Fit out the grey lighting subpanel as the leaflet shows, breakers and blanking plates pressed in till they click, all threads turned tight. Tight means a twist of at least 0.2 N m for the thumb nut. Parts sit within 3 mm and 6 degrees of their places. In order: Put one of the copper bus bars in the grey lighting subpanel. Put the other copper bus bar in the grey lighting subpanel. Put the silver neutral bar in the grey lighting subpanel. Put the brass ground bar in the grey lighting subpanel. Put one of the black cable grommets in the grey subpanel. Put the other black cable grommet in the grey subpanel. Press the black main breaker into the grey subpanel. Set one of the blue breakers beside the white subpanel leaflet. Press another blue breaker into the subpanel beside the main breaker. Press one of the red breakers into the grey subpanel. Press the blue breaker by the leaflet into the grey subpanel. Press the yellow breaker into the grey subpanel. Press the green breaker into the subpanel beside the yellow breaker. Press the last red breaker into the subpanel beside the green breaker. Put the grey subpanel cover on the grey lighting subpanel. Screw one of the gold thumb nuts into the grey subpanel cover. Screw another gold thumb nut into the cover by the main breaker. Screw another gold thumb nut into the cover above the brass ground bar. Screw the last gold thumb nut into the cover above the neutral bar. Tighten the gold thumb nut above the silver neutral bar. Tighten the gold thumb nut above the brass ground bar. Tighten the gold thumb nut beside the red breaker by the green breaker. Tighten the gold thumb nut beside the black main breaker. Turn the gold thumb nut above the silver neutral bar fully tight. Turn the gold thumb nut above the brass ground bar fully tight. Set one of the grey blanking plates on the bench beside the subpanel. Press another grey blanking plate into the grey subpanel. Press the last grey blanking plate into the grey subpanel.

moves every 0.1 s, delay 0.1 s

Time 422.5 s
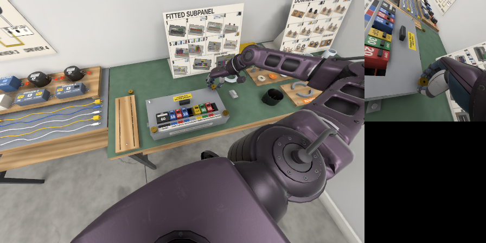C562 R535610356500600500407500538019t512523604i518554606m503554605r489547603l477549592e595549298

R499503499499503500500t501512497i500493498
R499501499499517499500
R499500499500533499500t501513497m500494498
R499499499501536500500t502514496i499493498m500493498
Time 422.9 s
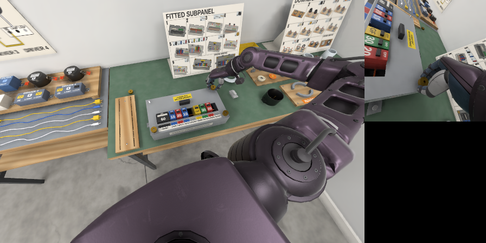C562 R535611356501600499414501551018t511523604i518553605m504554606r489547603l477549592e596549296

R499499499501522501500t503515496i499492498
Rt503516495m500492497
Ri499491497
Rt503514496i499492498
